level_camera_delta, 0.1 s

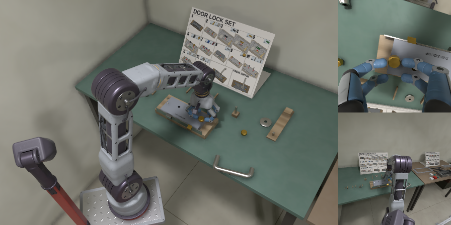R 36 1081 856, 0 100 1, -93 0 37, 28, tips 19 -22 130, 18 22 131, -18 21 130, -18 -21 130. Base. Camera 1143, -8 77 63, 100 10 0

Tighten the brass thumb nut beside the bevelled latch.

R491500501500438500501t500500500i500501500m500499500r500501500 B500500500
